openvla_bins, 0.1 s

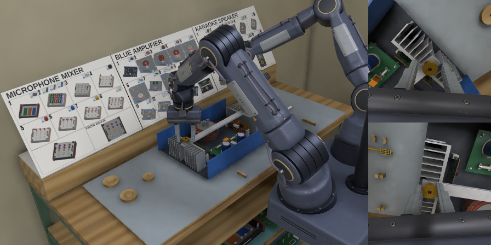R 239 -66 1575, 7 85 51, -54 46 -70, 24. L 6 55 1402, 6 86 51, -99 -1 13, 40. Base. Camera 1730, -6 -85 -51

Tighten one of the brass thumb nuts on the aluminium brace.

128 128 128 128 128 128 0 128 128 128 128 128 128 1 128 128 128
